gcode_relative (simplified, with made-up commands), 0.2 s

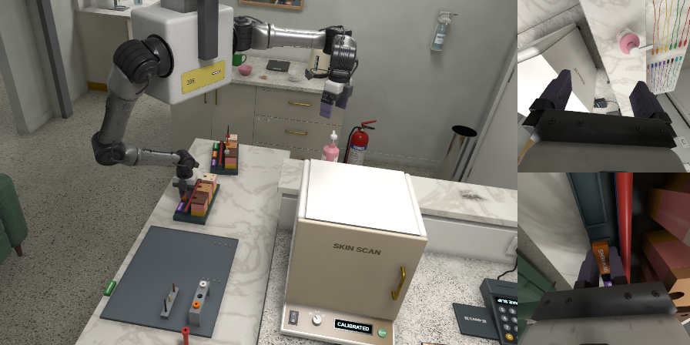R -34 6 42, 0 1 -100, 87 49 1, 19. L 485 209 560, 0 0 -100, 0 100 0, 94. Base. Camera 1034 -961 1134, -48 68 -56, 78 62 7

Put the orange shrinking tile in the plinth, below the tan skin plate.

T1 G91 G1 X-0.3 Y0.1 Z-0.5 A-0.1 B0.1 C0.0 S10.8
